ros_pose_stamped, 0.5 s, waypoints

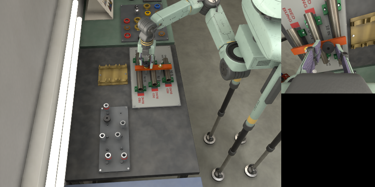R 629 -164 94, 1 0 -100, 97 -25 1, 44. Base. Camera 717 838 1165, -3 -60 -80, -100 6 -1
pose: {position: {x: 0.6288, y: -0.1642, z: 0.0944}, orientation: {x: 0.791, y: 0.612, z: 0.003, w: 0.002}}
gripper: {position: 0.0441}
base: {forward: 0.0000, left: 0.0000, turn_left: 0.000}

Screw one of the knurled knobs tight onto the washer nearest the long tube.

pose: {position: {x: 0.6292, y: -0.1636, z: 0.0946}, orientation: {x: 0.344, y: 0.939, z: 0.003, w: 0.002}}
base: {forward: 0.0001, left: 0.0000, turn_left: 0.000}
